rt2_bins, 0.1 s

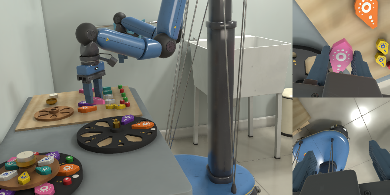R 362 -318 879, 0 0 -100, -17 -99 0, 94. L 438 427 881, 0 -1 -100, -55 -84 1, 41. Base. Camera 267 1516 1207, -1 -95 -30, -100 3 -6

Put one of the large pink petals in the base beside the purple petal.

0 128 128 128 128 128 128 0 123 144 128 128 128 114 167 128 128 128
